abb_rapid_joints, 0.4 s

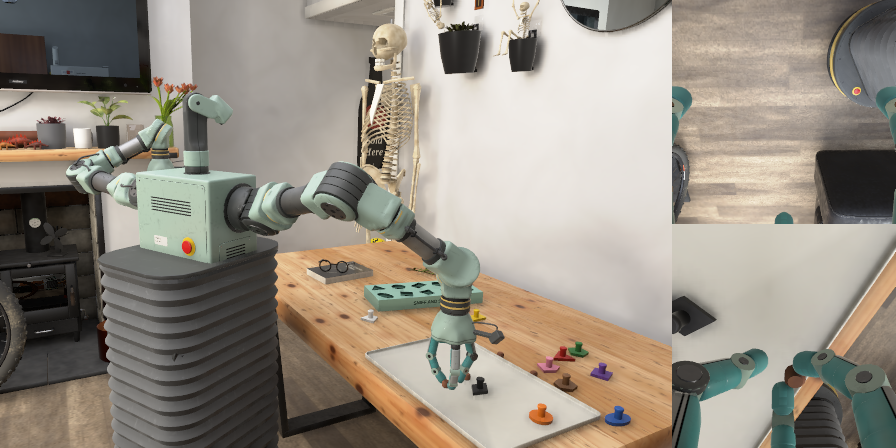R joints 55 124 -99 89 -83 62 -29, 39 -718 66, 0 -1 -100, -85 52 0, 22, tips 0 -23 147, 15 8 147, -15 8 148. L joints 150 89 -116 122 -145 165 -128, 276 458 287, 0 0 -100, 0 -100 0, 142, tips 0 82 147, 71 -41 147, -71 -41 147. Torso joints 307. Base. Camera -958 -1070 609, 82 53 -21, 55 -84 2
T_ROB_R: MoveAbsJ [55.0,123.6,-99.2,89.5,-83.4,62.1,-28.8], vmax, fine, tool0;
T_ROB_R: g_MoveTo 22.0;
T_ROB_R: Set_thumb [0.0,-22.8,146.8];
T_ROB_R: Set_index [14.9,8.1,147.1];
T_ROB_R: Set_middle [-15.4,7.8,147.7];
T_ROB_L: MoveAbsJ [150.5,89.1,-116.2,121.6,-144.9,164.9,-127.7], vmax, fine, tool0;
T_ROB_L: g_MoveTo 142.1;
T_ROB_L: Set_thumb [0.0,82.0,146.6];
T_ROB_L: Set_index [71.1,-41.0,146.5];
T_ROB_L: Set_middle [-71.1,-41.0,146.5];
Set_torso [307.5];
Set_base [0.0,0.0,0.0];

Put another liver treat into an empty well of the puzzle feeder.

T_ROB_R: MoveAbsJ [48.1,121.2,-86.8,106.7,-93.8,61.6,3.2], vmax, fine, tool0;
T_ROB_R: g_MoveTo 19.6;
T_ROB_R: Set_thumb [0.0,-22.7,146.4];
T_ROB_R: Set_index [13.7,8.2,146.3];
T_ROB_R: Set_middle [-13.6,7.4,147.2];
T_ROB_L: MoveAbsJ [150.4,89.2,-116.2,121.6,-144.7,164.7,-127.6], vmax, fine, tool0;
